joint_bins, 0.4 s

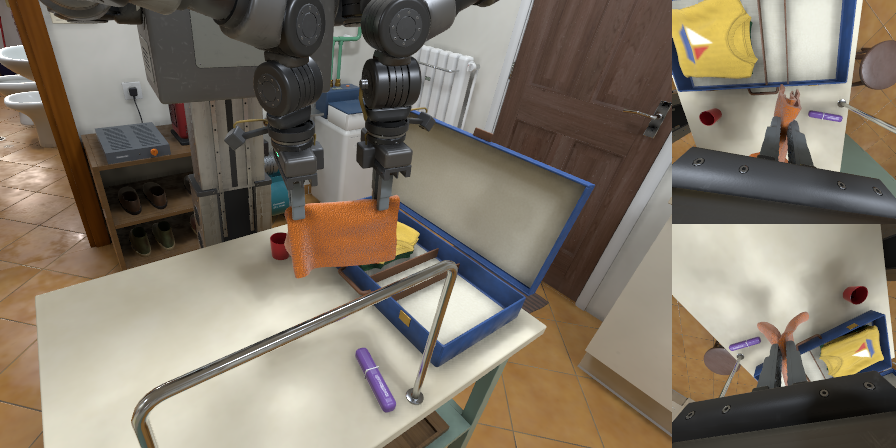R joints 100 5 -107 119 -66 1 125, 388 -23 282, -1 9 -100, -98 20 3, 9. L joints 106 13 -115 121 -68 4 93, 418 128 283, -1 8 -100, 98 -20 -2, 12. Torso joints 896. Base. Camera 902 -267 624, -71 45 -54, 49 87 7

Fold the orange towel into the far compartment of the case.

128 130 128 130 129 127 127 6 128 127 129 128 128 128 130 8 128 128 128 169
